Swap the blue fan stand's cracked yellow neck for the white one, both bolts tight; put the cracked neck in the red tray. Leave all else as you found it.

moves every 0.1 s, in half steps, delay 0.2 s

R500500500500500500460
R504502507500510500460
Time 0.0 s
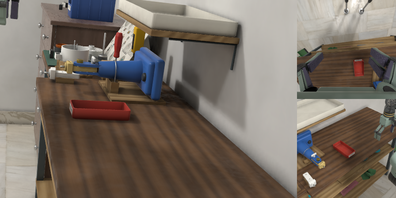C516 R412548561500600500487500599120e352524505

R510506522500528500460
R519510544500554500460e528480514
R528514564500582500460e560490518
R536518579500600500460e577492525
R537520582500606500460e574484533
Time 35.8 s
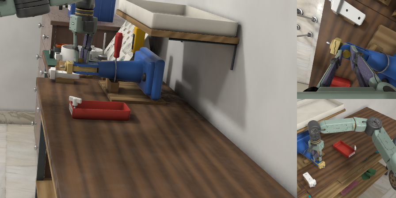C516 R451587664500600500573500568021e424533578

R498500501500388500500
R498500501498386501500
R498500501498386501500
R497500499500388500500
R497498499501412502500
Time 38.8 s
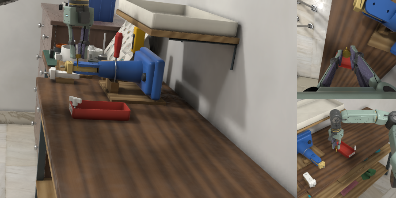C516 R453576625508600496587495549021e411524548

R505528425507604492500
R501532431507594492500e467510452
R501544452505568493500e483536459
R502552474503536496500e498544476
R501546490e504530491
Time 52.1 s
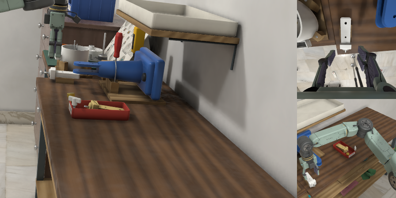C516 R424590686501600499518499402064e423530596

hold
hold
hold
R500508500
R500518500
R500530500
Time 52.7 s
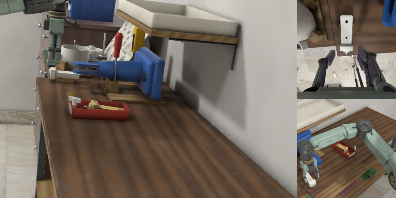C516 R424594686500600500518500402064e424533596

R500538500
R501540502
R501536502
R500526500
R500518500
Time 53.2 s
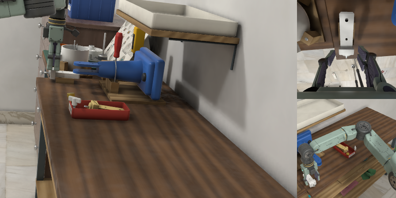C516 R424602687500600500518500402064e425536597

hold
hold
R500500500500500500460
R499500498500500500460
R500500500500500500460
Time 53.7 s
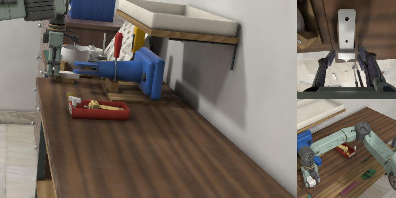C516 R424606687500600500518500402064e425538597

R500500500500500500460
R500500500500500500460
R500500500500500500490
R500500500500500500490
R500500500500500500490
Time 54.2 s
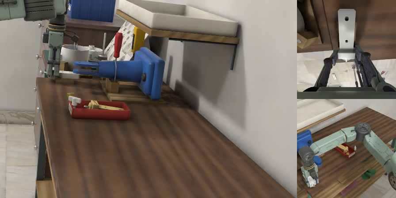C516 R424606687500600500518500402046e425538597

hold
hold
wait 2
R500494500
R500486500
R500474500
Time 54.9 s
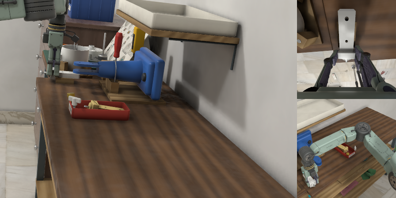C516 R424606687500600500518500402045e425538597

R500462500
R499446498
R494434494
R484422483500498500500
R476418472500496500500
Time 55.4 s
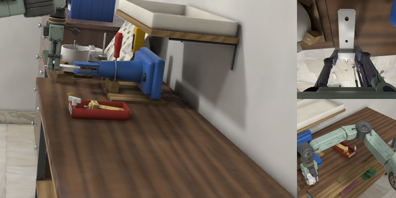C516 R424598686500600500518500402045e424534596

R470420457500496500500
R470430441498494501500
R475450425498494501500
R481472410498494501500e490492414
R484496402e491508407
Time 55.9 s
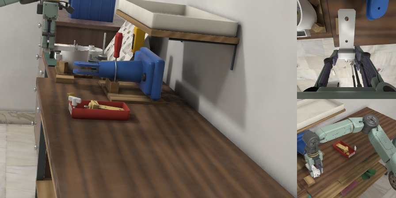C516 R418578677500600500521500402045e421523587

R488518406499496503500
R498548437498494501500
R507570471
R513570495498498501500
R517556502
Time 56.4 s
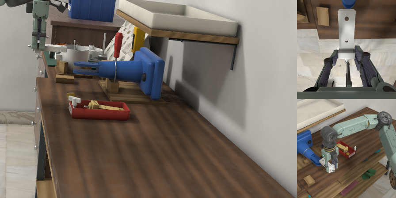C516 R415579655500600500526500403045e419525565

R514538501
R510522501
R505510502
hold
hold
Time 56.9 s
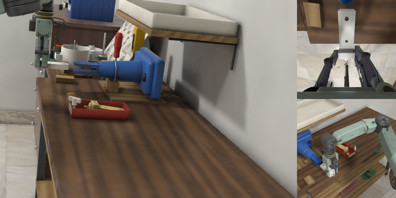C516 R418592655499600499527500404045e421531565

hold
R505498502
R511498503
R516498505
R518498504
R515498503
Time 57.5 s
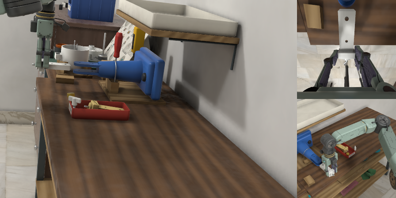C516 R420592655500600499527500404045e421532565

R511500503
hold
hold
hold
R507498501
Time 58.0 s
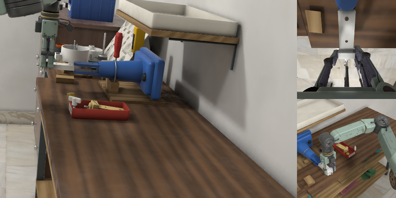C516 R423592656500600499527500404045e421532566

R516498505
R530500509
R542500511
R548500513
R551500514
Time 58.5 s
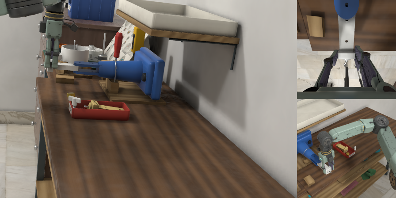C516 R428592657499600499527500404045e422532567

R548500513
R545500512
R534500509
R522500506
R512500505
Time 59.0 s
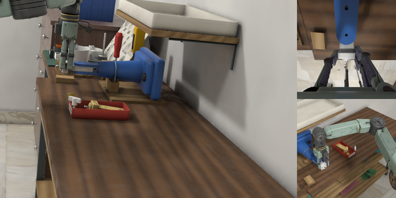C516 R440592661499600499527500404045e423534572

R506500503
hold
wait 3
R502498499
R502498499500498500500
hold
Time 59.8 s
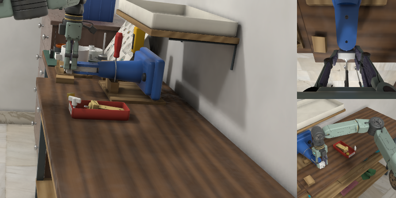C516 R443592661500600499527500404045e424534574

hold
R500500500500500500515
hold
hold
hold
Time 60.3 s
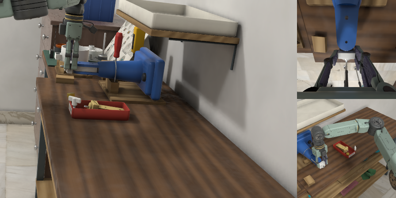C516 R443592661500600499528500404045e424534573

hold
hold
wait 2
R500492500
R500480500500500500479
R500458500
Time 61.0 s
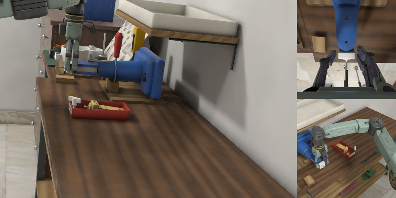C516 R443592661500600499527500404060e424534573

R500442496500498500500
R504438469499486498500
R509446436498474496500
R514464415497466495500e482496433
R513482407495462496500
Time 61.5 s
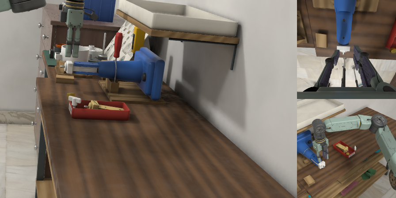C516 R443579657501600499534499406039e422529572

R516504403494460497500
R517518405494460497500
R516526407494462497500
R516528407494462497500
R515530406493462495500
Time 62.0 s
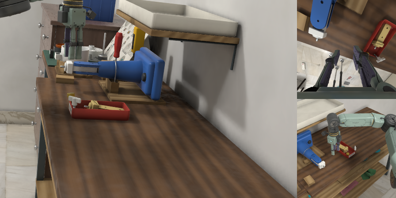C516 R447578632506600496564494424039e416531552

R515530410494464497500
R514536420494468497500
R512540439495476498500
R510546463497486499500
R508544482497494499500
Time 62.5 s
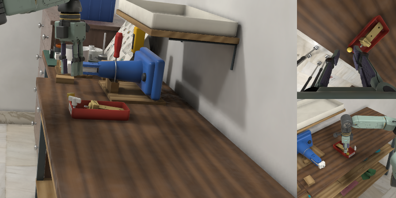C516 R451587609511599494585487449039e407538533

R504534495
R502524499
hold
R502504499
hold
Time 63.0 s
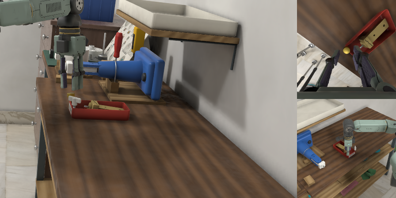C516 R453596605512599493587487453039e405543529

R500500500
hold
R500502500502500499500
R502508499
R502516499502500499500
R502520499504500498500e499522494
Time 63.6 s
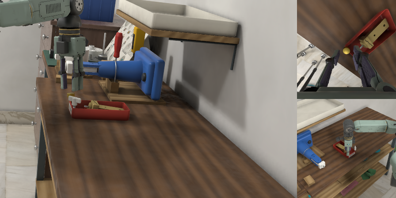C516 R453597605512599494587486453039e405543529

R502522499
R501520497
R502516499
R502508499
R500504500
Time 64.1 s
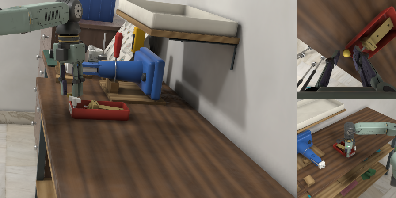C516 R453602605513599495587486452039e404547528

hold
R500500500500500500461
hold
hold
hold
hold
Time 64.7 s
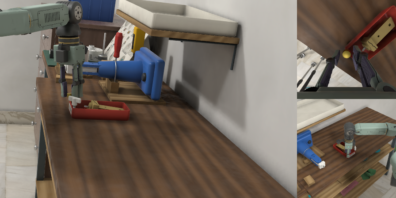C516 R454603605513599495587486452034e404548527

hold
hold
hold
hold
hold
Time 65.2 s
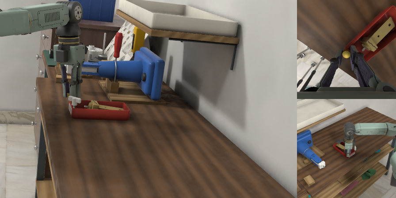C516 R454603605513599495587486452021e404548527

R500494500
R500486500
R500466500
R498446501
R498424501
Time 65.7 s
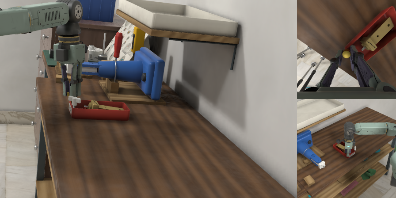C516 R454601605513599495587486452021e404547528

R498414505500498500500
R499420528499492503500
R500432555498484505500
R499454578498478505500
R499472591498476505500
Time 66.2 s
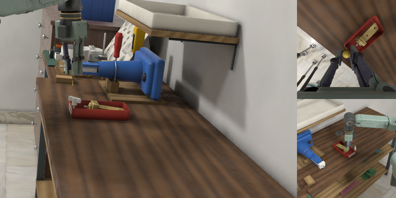C516 R453582607513599496588487455021e405538531

R499478598499472507500
R499480598501472506500
R499480596501472506500
R499480596501472506500
R498480597503472505500
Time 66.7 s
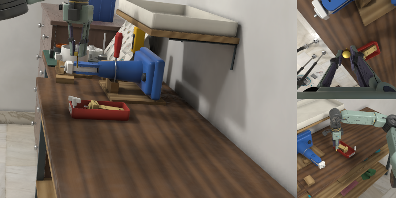C516 R453573631507600497597492476021e416532551

R498484597503472505500
R496494593503474505500
R493506583503476505500
R494520556502484504500
R496530522e508524514
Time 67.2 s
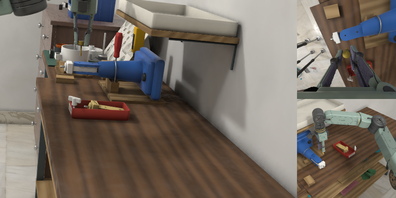C516 R452569656501600499600499501021e423531574

R500528504502498499500
R500518500
hold
hold
hold
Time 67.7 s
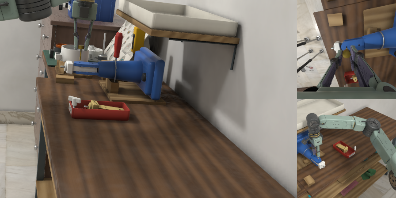C516 R451575664500600500600500509021e425535580

R500502500
R500504500
R500506500
R501508502
R501512502
R500512500
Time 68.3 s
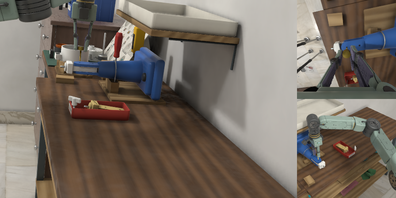C516 R451576664500600500600500509021e425536580

R500508500
R500504500
hold
hold
hold
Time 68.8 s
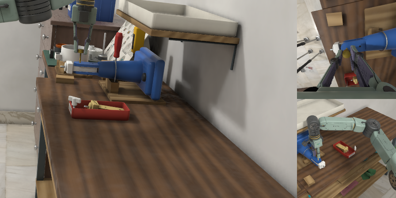C516 R451578664500600500600500509021e425537580

R500502500
R500504500
R499510498
R497512499
R498510501
R500506500
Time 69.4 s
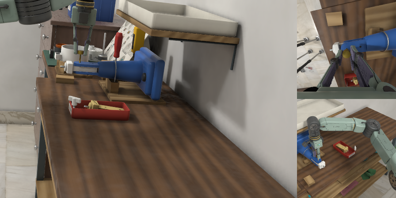C516 R451580664500600500600500509021e425537580

R500504500
hold
hold
hold
R500504500
R500510500
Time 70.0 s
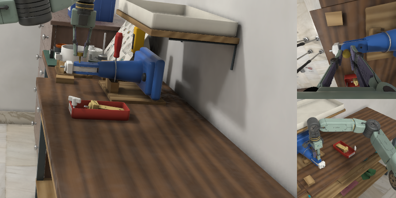C516 R451581664500600500600500509021e425538579

R502520499
R502524499
R502522499
R500514500500508500500
R500508500500546500500
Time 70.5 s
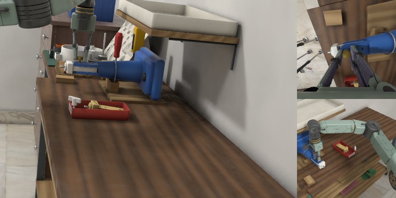C516 R451586664500600500600500509021e426540579

R500502500500588500500
R500502500500608500500
R500502500500604500500
R500502500500566500500
R500502500500526500500
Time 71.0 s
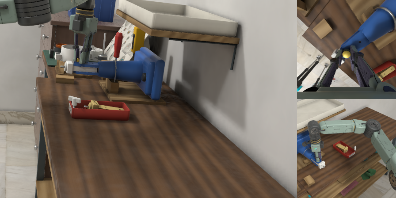C516 R451587664500600500586500449021e425538578

hold
hold
R500502500500498500510
R500502500500498500507
hold
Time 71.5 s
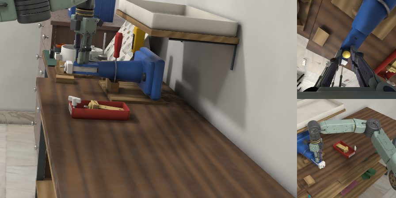C516 R451587664500600500574500432021e425537578

R500500500
R496500497
R476498486
R463496474
R481496474
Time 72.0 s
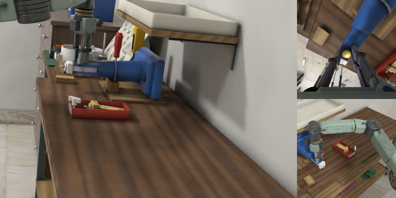C516 R451587663500600500574500433028e425537578

R509496486
R529498507
R535502527
R536502537
R538502536
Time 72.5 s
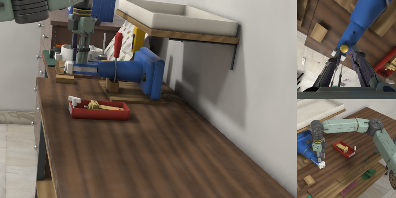C516 R450586661499600500574501433029e424537574

R520502533
R495500525
R472500499
R462498471
R453498459
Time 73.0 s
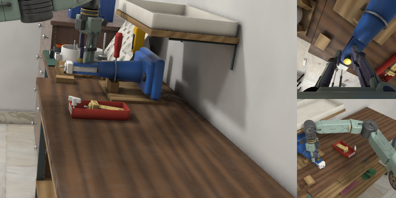C516 R455587669500600500574500433029e425537584

R457498462
R481500469
R508500485
R528500505
R533500528
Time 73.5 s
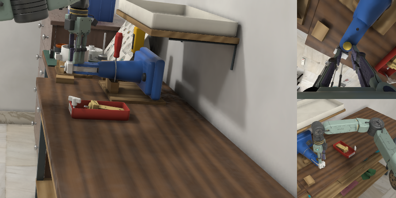C516 R448586660501600500574500433028e424536573

R535500536
R537500535
R517500532
R495500525
R475500500e501504488
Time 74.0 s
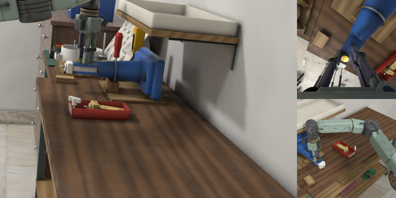C516 R456586667499600500574501433028e425537582

R462500473
R453500459
R455498458
R480498467
R508498485
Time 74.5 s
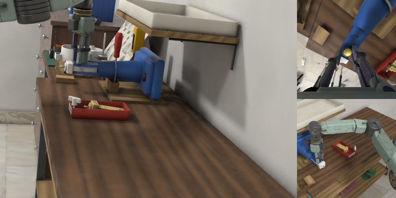C516 R449587662501600500574499433029e425537577

R529500507
R535502527
R535500536
R537500535
R517500532
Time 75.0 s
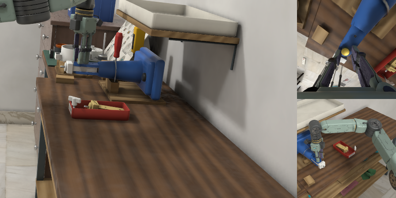C516 R452586663499600500574501433029e425537577

R494500526
R472500499
R462500473
R453500459
R456498460
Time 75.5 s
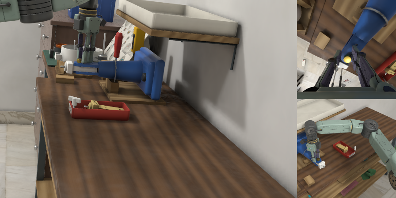C516 R453587667500600500574499433029e425537583

R481498469
R508498485
R528500505
R535502527
R536502537
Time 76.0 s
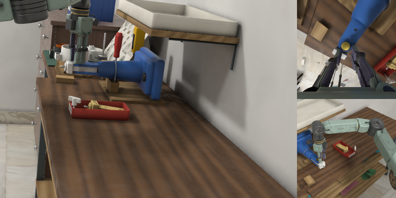C516 R449586660500600500574500433028e424537573

R537500535
R517500532
R493500524
R474500498
R462500471
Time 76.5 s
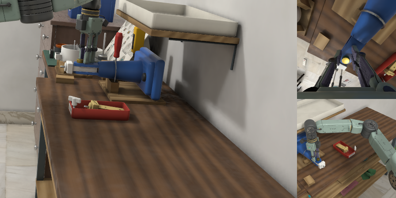C516 R455587668499600500574501433028e426537584

R453498459
R456498460
R482498471
R508498485
R528500505
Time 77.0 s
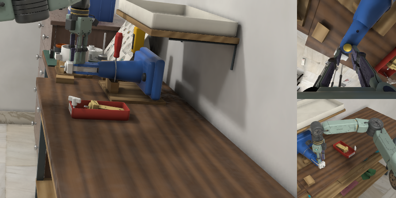C516 R447587660501600500574499433029e424536574

R534502525
R536502537
R538500536
R520500533
R497500529
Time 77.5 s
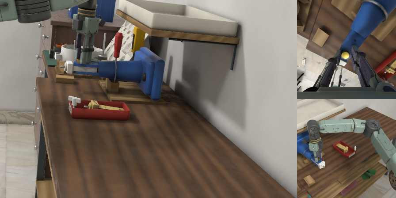C516 R455586666499600500574501433028e425537582

R489500517
hold
hold
R483500482
R473500462500500500471
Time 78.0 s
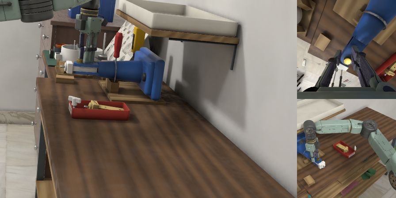C516 R455587669500600499574500433029e426537585

R478500468e498506462
R493500488
R499502498501500502500
hold
hold
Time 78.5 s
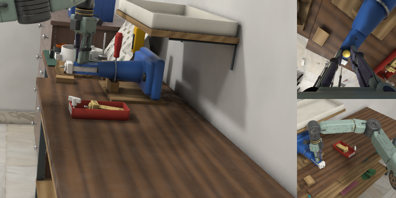C516 R451586664501600500574499433022e425537579

hold
hold
R500502500500508500500
R500502500500546500500
R500502500500580500500
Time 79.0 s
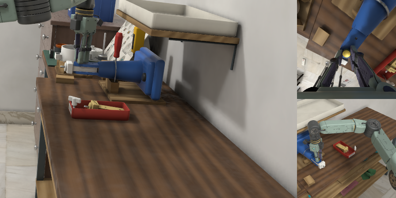C516 R451586664500600500574500433021e425537578

R500502500500562500500
R499502498501528502500
hold
hold
R500502500498544501500
